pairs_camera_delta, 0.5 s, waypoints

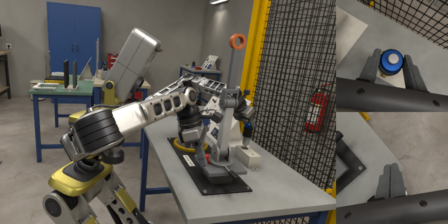R 108 154 767, 30 94 17, -24 25 -94, 0. L 390 57 1204, 52 64 56, 53 28 -80, 37. Base. Camera 538, 8 -96 -27

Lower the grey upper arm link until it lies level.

R: position x=+14 y=-28 z=+21 rotation rx=+0.1 ry=-1.8 rz=-5.9 grip=+5 | L: position x=-6 y=-101 z=+54 rotation rx=+0.0 ry=+0.1 rz=-0.2 grip=-37
